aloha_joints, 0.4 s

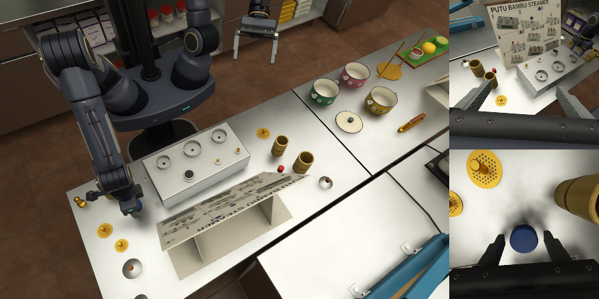R joints -12 39 -30 99 -3 42 -90, 472 -286 18, 0 0 -100, -99 17 0, 65. L joints 16 -32 -8 126 32 56 100, 323 251 303, 65 -49 -58, -59 -80 1, 110. Torso joints 509. Base. Camera 861 -230 918, -41 31 -86, 52 85 6
[0.285, -0.550, -0.148, 2.196, 0.563, 0.984, 1.741, 1.00, -0.218, 0.672, -0.526, 1.735, -0.044, 0.735, -1.565, 0.59, 0.509, 0.000, 0.000, 0.000]

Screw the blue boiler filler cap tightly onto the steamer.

[0.285, -0.550, -0.148, 2.196, 0.563, 0.984, 1.741, 1.00, -0.219, 0.672, -0.527, 1.735, -0.044, 0.735, -1.565, 0.32, 0.509, 0.000, 0.000, 0.000]
